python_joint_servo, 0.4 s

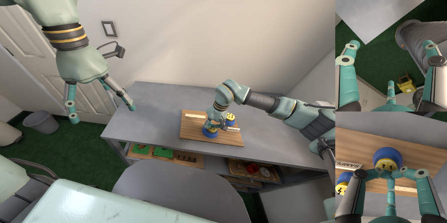R joints 81 32 -88 101 -133 107 141, 498 -134 922, 2 0 -100, 27 96 1, 3, tips 0 -9 133, 9 5 133, -8 5 132. L joints -17 131 49 130 -75 99 -60, 295 245 1205, 0 0 -100, 0 -100 0, 142, tips 0 82 147, 71 -41 147, -71 -41 147. Torso joints 394. Base. Camera 103 18 1428, 66 15 -74, 22 -98 0
right.servo_j([1.415, 0.555, -1.531, 1.763, -2.324, 1.873, 2.458])
right.gripper.move(0.003)
right.move_thumb(0.000, -0.009, 0.133)
right.move_index(0.009, 0.005, 0.133)
right.move_middle(-0.008, 0.005, 0.132)
left.servo_j([-0.303, 2.287, 0.861, 2.264, -1.309, 1.730, -1.041])
left.gripper.move(0.142)
left.move_thumb(0.000, 0.082, 0.147)
left.move_index(0.071, -0.041, 0.147)
left.move_middle(-0.071, -0.041, 0.147)
torso.move(0.394)
base.move(0.000, 0.000, 0.000)

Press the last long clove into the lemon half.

right.servo_j([1.503, 0.569, -1.510, 1.809, -2.270, 1.958, 2.445])
right.gripper.move(0.044)
right.move_thumb(0.000, -0.031, 0.133)
right.move_index(0.026, 0.015, 0.133)
right.move_middle(-0.027, 0.015, 0.132)
